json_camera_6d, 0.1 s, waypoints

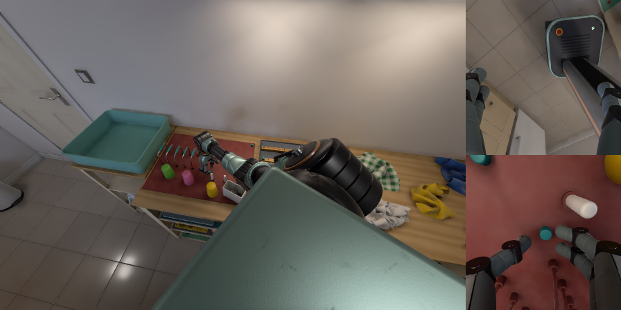R -137 78 930, 0 63 78, -48 68 -55, 28, tips 0 -23 146, 12 22 147, -12 22 147. L -239 630 434, 6 63 77, 75 -54 38, 126, tips 0 75 145, 12 -74 147, -12 -74 147. Base. Head -50 51. Camera 1682, 0 -63 -78
{"right": {"position": [-0.137, 0.078, 0.930], "rotation": [0.878, 0.368, -0.305, -0.478, 0.682, -0.553], "gripper": 0.028, "thumb": [0.000, -0.023, 0.146], "index": [0.012, 0.022, 0.147], "middle": [-0.012, 0.022, 0.147]}, "left": {"position": [-0.239, 0.630, 0.434], "rotation": [-0.660, -0.555, 0.507, 0.749, -0.541, 0.382], "gripper": 0.126, "thumb": [0.000, 0.075, 0.145], "index": [0.012, -0.074, 0.147], "middle": [-0.012, -0.074, 0.147]}, "base": [0.000, 0.000, 0.000], "head": [-0.879, 0.889]}

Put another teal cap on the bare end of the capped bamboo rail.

{"right": {"position": [-0.137, 0.092, 0.948], "rotation": [0.876, 0.373, -0.304, -0.482, 0.681, -0.551], "gripper": 0.028, "thumb": [0.000, -0.023, 0.146], "index": [0.012, 0.022, 0.147], "middle": [-0.012, 0.022, 0.147]}, "left": {"position": [-0.238, 0.629, 0.435], "rotation": [-0.659, -0.561, 0.500, 0.750, -0.537, 0.386], "gripper": 0.126, "thumb": [0.000, 0.075, 0.145], "index": [0.012, -0.074, 0.147], "middle": [-0.012, -0.074, 0.147]}, "base": [0.000, 0.000, -0.001], "head": [-0.866, 0.888]}
